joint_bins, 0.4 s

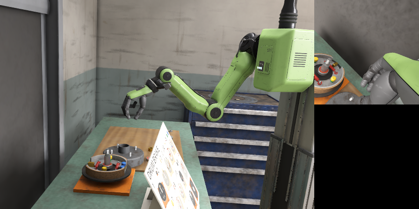R joints 25 2 105 -84 3, 612 -175 1048, 15 -1 -99, 99 -5 15, 16, tips 15 31 124, 24 63 125, 6 62 125, -10 40 65. Torso joints 819. Base. Camera 884 1001 1380, -30 -93 -22, -95 29 6

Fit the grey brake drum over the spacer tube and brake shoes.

128 128 128 128 127 10 128 133 128 128 124 128 128 124 128 128 128 128 128 128 128 128
